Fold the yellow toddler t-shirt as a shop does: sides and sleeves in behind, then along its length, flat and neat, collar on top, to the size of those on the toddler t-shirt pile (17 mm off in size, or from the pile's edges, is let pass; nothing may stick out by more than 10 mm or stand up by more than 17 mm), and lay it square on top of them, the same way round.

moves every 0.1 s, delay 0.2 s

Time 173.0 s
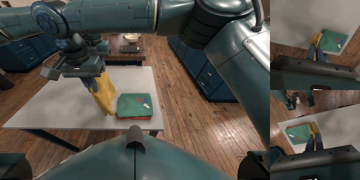C546 R459562310500600500400500499007e534506304 L459562345500600500600500501008e402514297 E500546

R489500500501500500500 L488500500 B500489500
R489500501 L490500500 B499490500
R491499500 L491499500 B499491500
R492499500 L491499500 B500492500
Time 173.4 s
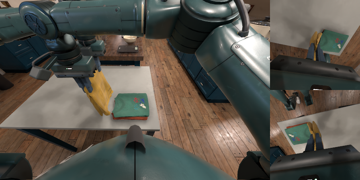C546 R454562310501600500400501499007e528507302 L454562345500600500600500501008e398515295 E500546

R492500500 L493500501 B500493500
R493500501 L494501501 B500494500
R494500500 L494500500 B500494500
R496500500 L495500500 B500495500
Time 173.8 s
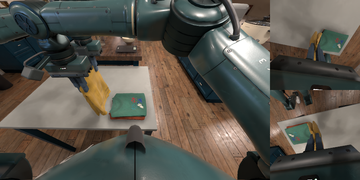C546 R450562310501600500400501499007e524508301 L450562345500600500600500501008e396515293 E500546

R497500500 L497500500 B500496500
L498500500
R498500500
hold
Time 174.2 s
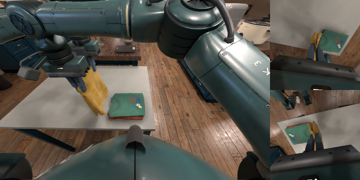C546 R448562310501600500400501499007e522509300 L448562346500600500600500501008e395516293 E500546

hold
hold
hold
hold
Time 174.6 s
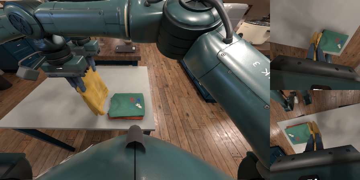C546 R448562310501600500400501499007e522509300 L448562346500600500600500501008e395516292 E500546

hold
hold
hold
hold
